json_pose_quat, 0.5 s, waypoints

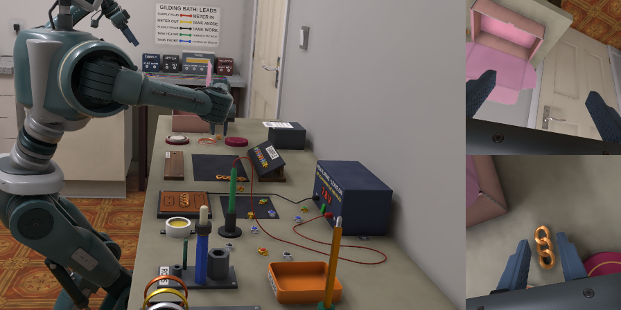R 585 88 26, 30 43 -85, 83 -56 1, 33. L 391 444 318, 59 -10 -80, 21 98 3, 110. Base. Camera -289 -1297 454, 54 79 -30, 84 -55 6
{"right": {"position": [0.585, 0.088, 0.026], "rotation": [0.122, -0.849, -0.454, -0.243], "gripper": 0.033}, "left": {"position": [0.391, 0.444, 0.318], "rotation": [0.313, 0.103, 0.944, -0.017], "gripper": 0.110}, "base": [0.000, 0.000, 0.000]}

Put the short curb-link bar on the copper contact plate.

{"right": {"position": [0.586, 0.090, 0.014], "rotation": [0.123, -0.848, -0.454, -0.245], "gripper": 0.014}}
